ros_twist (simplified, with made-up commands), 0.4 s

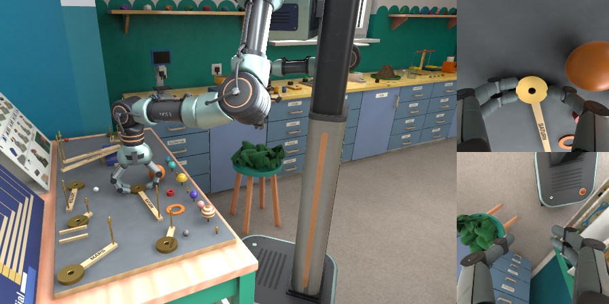R 174 -254 46, 0 -3 -100, 13 99 -3, 60, tips 0 -39 146, 12 38 146, -12 38 146. L 359 401 16, 1 0 -100, -79 -61 0, 40, tips 0 29 130, 12 -28 131, -12 -29 131. Base. Camera -165 1058 477, 33 -86 -39, -93 -36 1

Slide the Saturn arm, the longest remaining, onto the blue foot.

right_twist: {linear: {x: 0.000, y: 0.000, z: 0.000}, angular: {x: 0.00, y: 0.00, z: 0.00}}
right_gripper: {position: 0.060}
right_thumb: {thumb_x: 0.000, thumb_y: 0.000, thumb_z: 0.000}
right_index: {index_x: 0.000, index_y: 0.000, index_z: 0.000}
right_middle: {middle_x: 0.000, middle_y: 0.000, middle_z: 0.000}
left_twist: {linear: {x: 0.000, y: -0.001, z: 0.013}, angular: {x: 0.00, y: 0.00, z: 0.00}}
left_gripper: {position: 0.024}
left_thumb: {thumb_x: 0.000, thumb_y: -0.031, thumb_z: -0.014}
left_index: {index_x: 0.000, index_y: 0.028, index_z: -0.010}
left_middle: {middle_x: 0.000, middle_y: 0.029, middle_z: -0.011}
cmd_vel: {linear: {x: 0.000, y: 0.000}, angular: {z: 0.000}}
